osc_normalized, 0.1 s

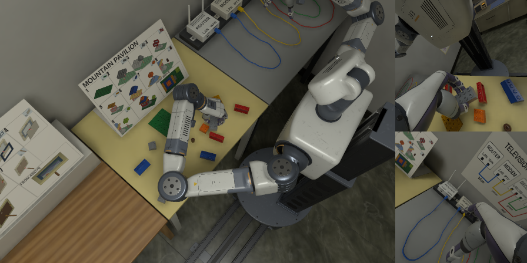R 401 -399 255, 0 0 -100, 100 0 0, 96, tips 15 -12 123, 21 106 124, 4 106 125, -13 107 122, -28 104 102. L 381 112 104, -1 0 -100, 84 54 -1, 26, tips 15 -26 124, 24 -66 125, 6 -67 125, -10 -42 56, -22 -41 51. Base. Camera 148 585 1252, 21 -32 -92, -83 -56 0

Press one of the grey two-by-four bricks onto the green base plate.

[0.000, 0.000, 0.000, 0.000, 0.000, 0.000, -1.00, 0.000, 0.000, 0.000, 0.000, 0.000, 0.000, 0.000, 0.000, 0.000, 0.000, 0.000, 0.000, 0.000, 0.000, 0.000, 0.105, 0.054, -0.026, 0.002, 0.002, 0.193, 0.77, 0.000, 0.000, 0.000, 0.000, 0.000, 0.000, 0.000, 0.000, 0.000, 0.000, 0.000, 0.000, 0.000, 0.000, 0.000, 0.000, 0.000, 0.000]
